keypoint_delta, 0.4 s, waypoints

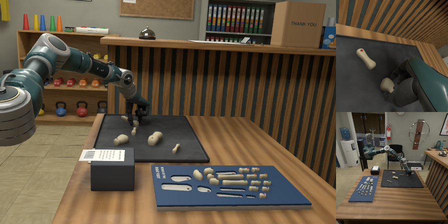R -116 389 1291, -1 100 -1, 60 1 80, 17, tips 15 25 125, 15 71 125, 6 43 74, -10 40 66, -21 39 60. Base. Camera 413, 1 26 97, 100 -6 0

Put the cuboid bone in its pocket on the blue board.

R500500500503500504497500496t500505499i500497500m500499499r500500500l500500500 B500500500
